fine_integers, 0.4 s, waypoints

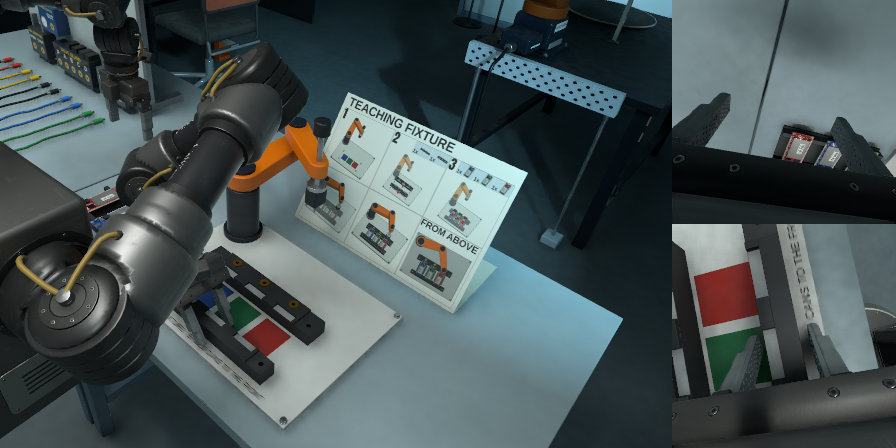R 307 -164 16, -3 -50 -87, -100 6 0, 50. L 533 341 122, 0 0 -100, 0 -100 0, 110. Base. Camera -106 -649 758, 66 42 -62, 60 -79 10
30726,-16429,1582,18574,-19795,4980,4986,53337,34144,12161,31411,2,-14,11000,0,0,0

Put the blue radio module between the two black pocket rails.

30689,-16424,8117,18573,-19795,4981,4986,53333,34150,12372,31413,2,-5,11000,-5,0,0
